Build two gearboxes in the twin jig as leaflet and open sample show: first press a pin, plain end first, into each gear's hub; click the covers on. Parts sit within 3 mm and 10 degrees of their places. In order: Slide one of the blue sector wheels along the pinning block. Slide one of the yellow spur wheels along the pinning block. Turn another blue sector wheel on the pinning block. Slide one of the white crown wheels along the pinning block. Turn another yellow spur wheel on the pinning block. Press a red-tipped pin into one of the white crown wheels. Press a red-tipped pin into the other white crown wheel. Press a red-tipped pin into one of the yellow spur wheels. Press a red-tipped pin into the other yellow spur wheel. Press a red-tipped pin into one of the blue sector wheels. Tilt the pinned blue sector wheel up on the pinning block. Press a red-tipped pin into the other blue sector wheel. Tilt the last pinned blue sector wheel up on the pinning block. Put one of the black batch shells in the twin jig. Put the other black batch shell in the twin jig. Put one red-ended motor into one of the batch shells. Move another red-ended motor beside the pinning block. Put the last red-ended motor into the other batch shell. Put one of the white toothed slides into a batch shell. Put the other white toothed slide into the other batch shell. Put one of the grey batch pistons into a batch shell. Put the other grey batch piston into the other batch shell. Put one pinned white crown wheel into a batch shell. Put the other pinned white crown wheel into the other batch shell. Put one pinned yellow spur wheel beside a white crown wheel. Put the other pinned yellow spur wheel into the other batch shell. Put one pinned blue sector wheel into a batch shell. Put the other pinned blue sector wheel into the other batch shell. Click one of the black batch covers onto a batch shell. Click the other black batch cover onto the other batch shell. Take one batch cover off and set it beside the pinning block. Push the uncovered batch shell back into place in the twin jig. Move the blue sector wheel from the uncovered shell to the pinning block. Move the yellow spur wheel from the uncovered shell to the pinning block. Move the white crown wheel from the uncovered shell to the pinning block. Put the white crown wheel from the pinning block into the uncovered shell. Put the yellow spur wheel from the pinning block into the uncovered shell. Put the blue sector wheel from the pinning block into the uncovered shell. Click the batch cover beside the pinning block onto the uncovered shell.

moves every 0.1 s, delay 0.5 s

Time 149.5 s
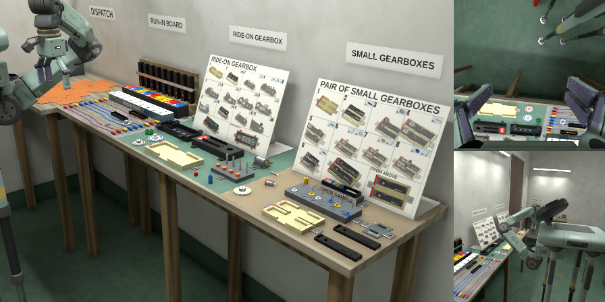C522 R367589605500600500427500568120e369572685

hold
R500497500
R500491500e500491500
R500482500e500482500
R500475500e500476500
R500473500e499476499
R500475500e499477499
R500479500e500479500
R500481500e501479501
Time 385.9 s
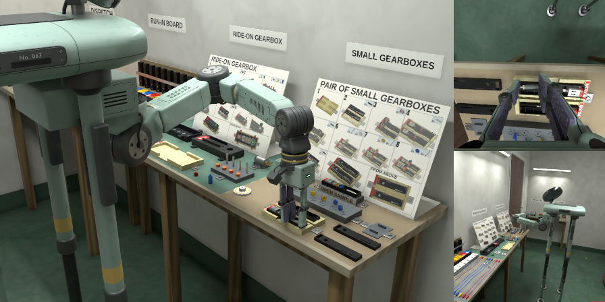C522 R541649508505600494435507576036e489584588

R496495505503500503500
R492498509505501504500
R494501508504501503500
R497503503
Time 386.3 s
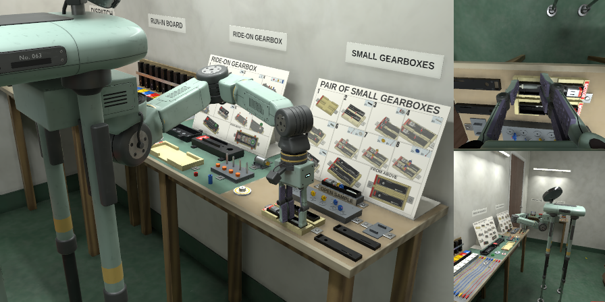C522 R540649508505600495435507575038e489584587

R499506501
R500507500
R500507500
hold
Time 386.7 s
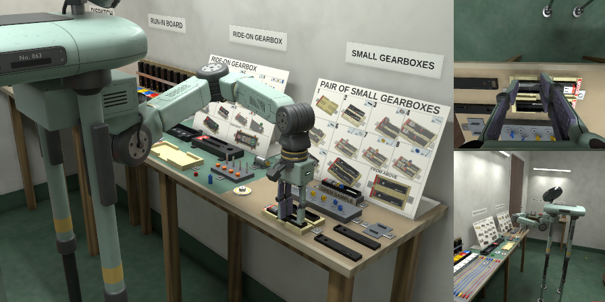C522 R539647510501600499435501576038e489582587

hold
R499499501
R500494501
R501489499
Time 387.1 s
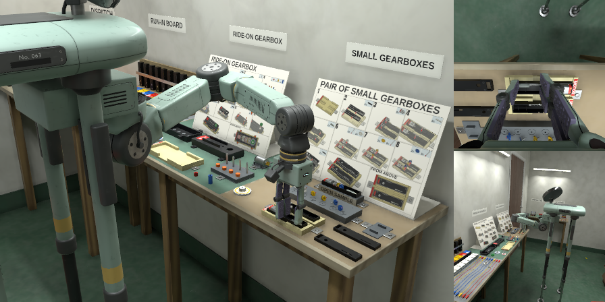C522 R538648510501600500435501576039e489583587

R502486497
R504486495
R505488495
R503493496
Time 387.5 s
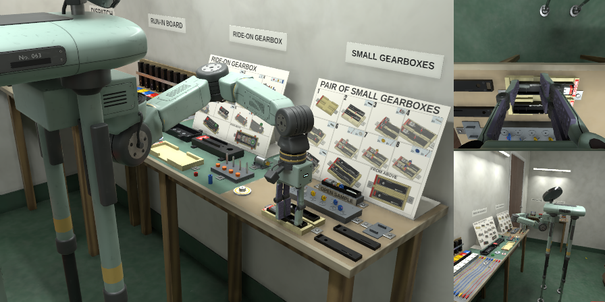C522 R538648511501600500435501576038e489582587

hold
hold
R500500501
hold
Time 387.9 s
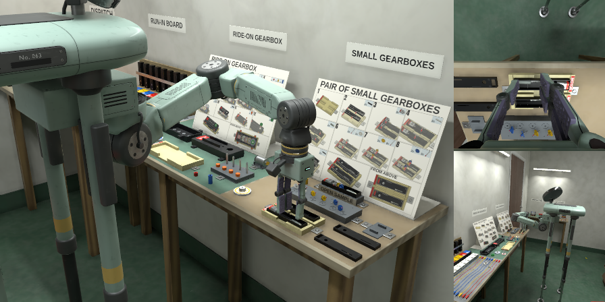C522 R539643509500600500435500576038e490579585

hold
hold
R500500501
hold
hold
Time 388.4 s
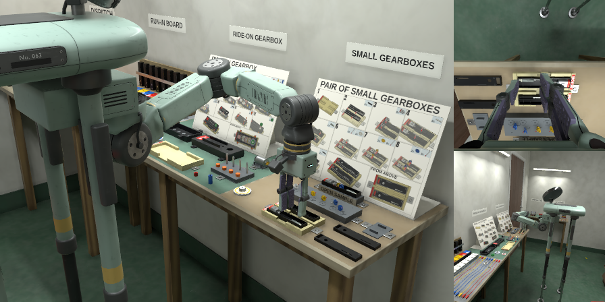C522 R540641509500600500435500576038e491579585

hold
R494488507500491500500
R487476515500482500500
R481465523500474500500
R477464528500470501500
R472471535500467501500
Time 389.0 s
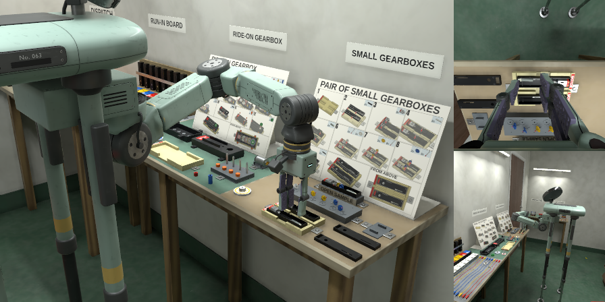C522 R540641509500600500435500576038e490579585

R467482540500467501500
R464492543500466500500e444502523
R465498543500467500500e446514522
R464500545500467501500e441512518
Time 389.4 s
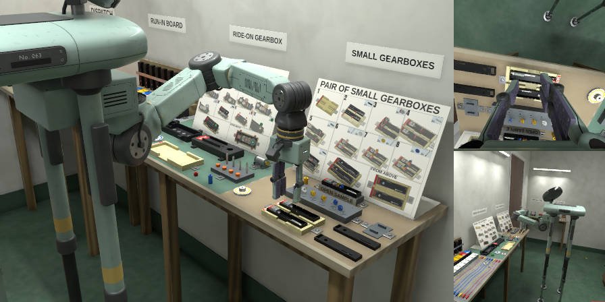C522 R534631516501600500417501555038e479571590

R464500545500467501500e437505511
R464500544500467501500
R464500544500467501500
R464500544500467501500
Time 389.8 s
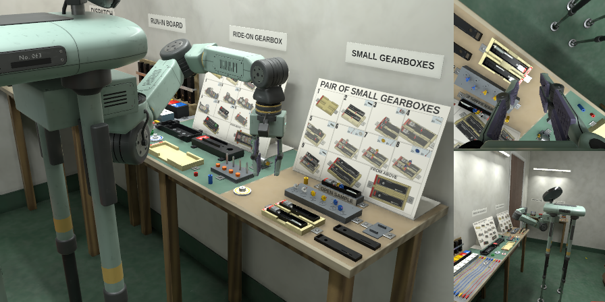C522 R521624532501600500401501511038e456571599

R465500543501468501500
R464500544501467501500
R464499544500467501500
R465499543500468500500
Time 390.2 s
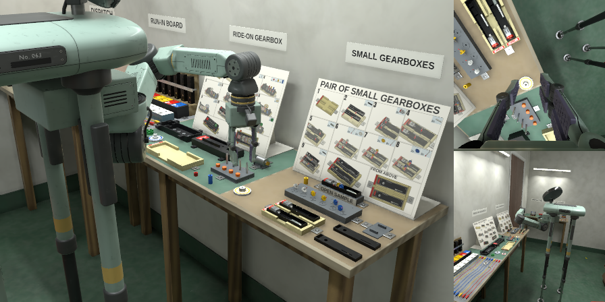C522 R505624551501600500407500463038e428573602

R465500543501467500500
R464500544501467501500
R465500543500468501500
R465499543500468501500
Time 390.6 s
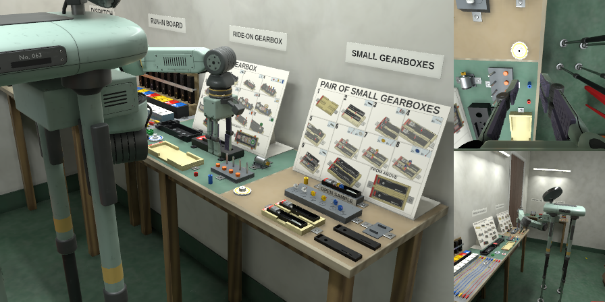C522 R490624569500600500434500425038e402574597

R465499543501468500500
R464499544501467500500
R465500543501468500500
R464500545500467501500
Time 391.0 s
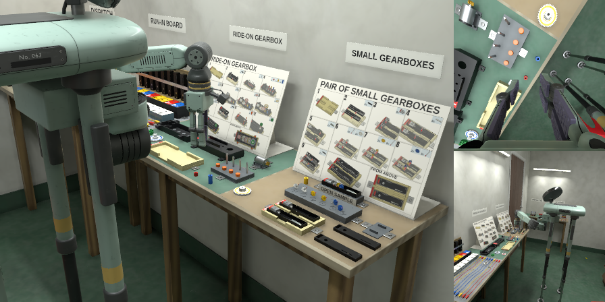C522 R475624588500600500477500403038e384575587

R464500545500466501500
R464499545501466501500
R464499545501467501500
R465499543501468500500
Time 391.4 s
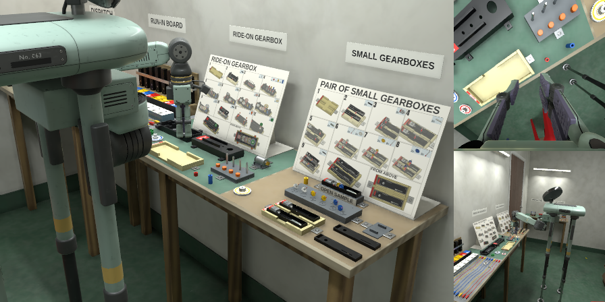C522 R460623606501600500524499403038e374575578

R465500544501467500500
R466500544501468501500
R465500545501467501500
R465500544501467500500
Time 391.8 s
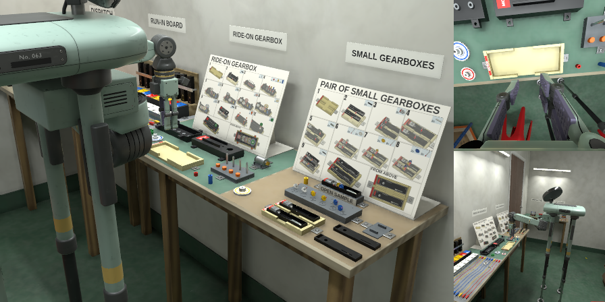C522 R445623624500600499567500425038e371573574

R465499544501467500500
R466499543501468501500
R466500544501468501500
R467500542501469501500
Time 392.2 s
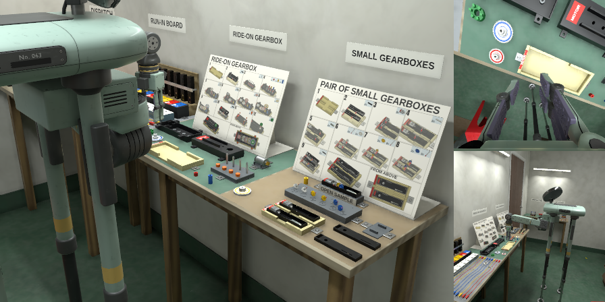C522 R430623643500600499593500464038e372572575

R470500539501471500500
R478500531501478500500
R486500521501485501500
R494500511501493501500
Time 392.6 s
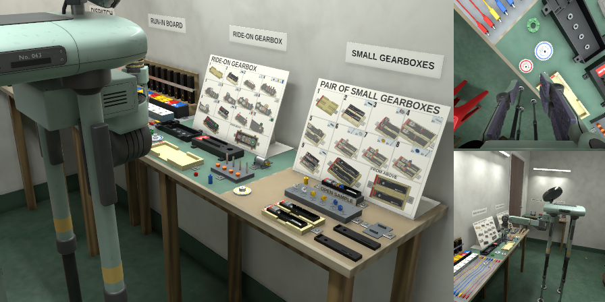C522 R415623661500600499599500512038e378573581

hold
hold
hold
R501500500500500500500
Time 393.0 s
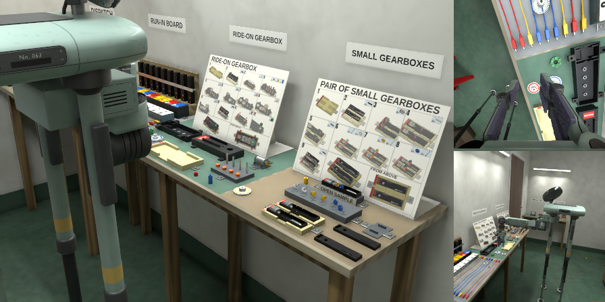C522 R403623675501600499588500548038e386575588

R500500500
B500502500
B500507500
B500514500
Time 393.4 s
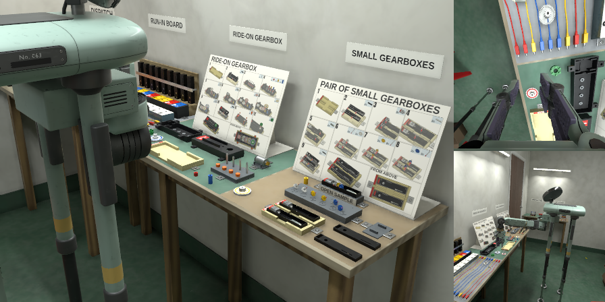C522 R402623677500600500586500551038e387575589

B501521500
B501528500
B501533501
B501538501
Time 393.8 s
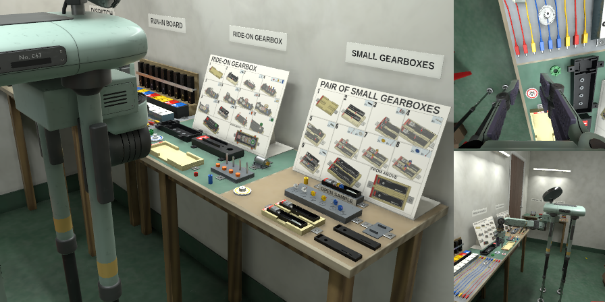C522 R401623678500600500586500551038e386575590

B501540500
B501541500
B501541500
B501539501
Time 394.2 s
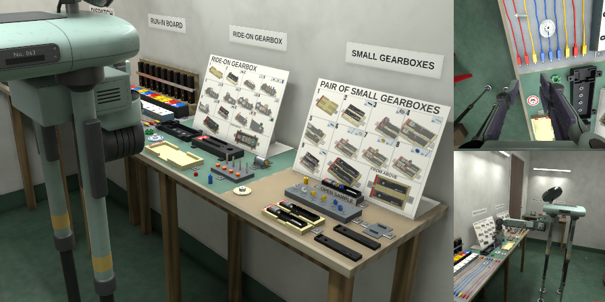C522 R395623686500600500586500551038e379575598

B501536500
B501532500
B500526500
B500520501
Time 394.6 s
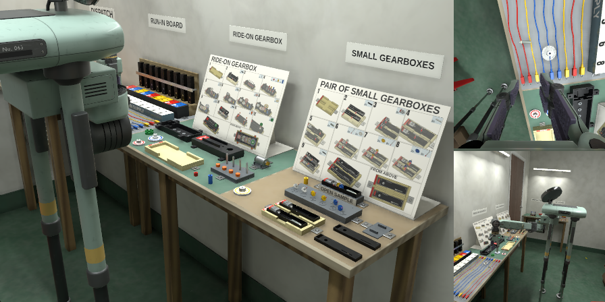C522 R383623700500600500586500551038e369575611

B500514500
hold
hold
hold
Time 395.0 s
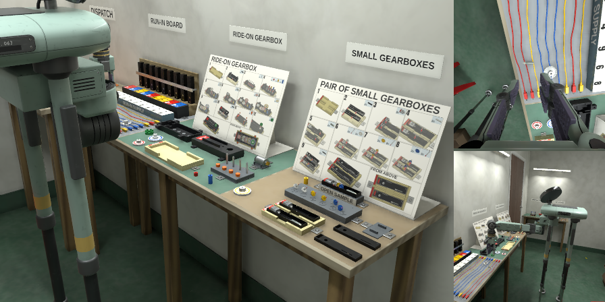C522 R375623710500600500586500551038e360575622

hold
hold
hold
hold
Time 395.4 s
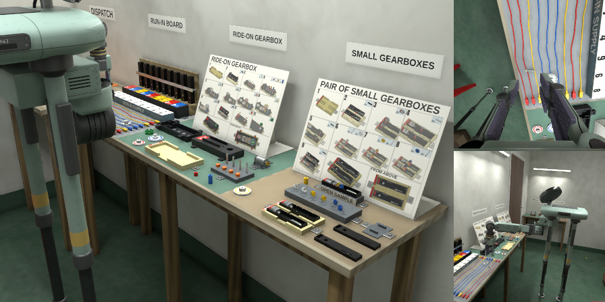C522 R372623713500600500586500551038e358575625

R501510496501500499500
R503522492502500497500
R504533489502500496500
R506537488502500495500
R505533491502500496500
